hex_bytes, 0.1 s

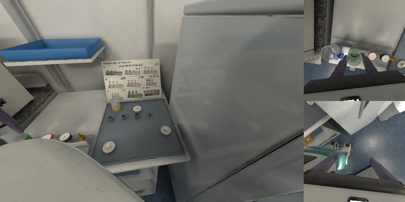R 255 194 -135, 0 100 0, 85 0 -52, 128. L -565 355 224, 0 100 0, 88 0 48, 55. Base. Head 31 40. Camera 1373, 0 64 77, 100 0 0

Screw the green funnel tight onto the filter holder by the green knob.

8008008008008008000007F47FC82B800800800A68800800800800800
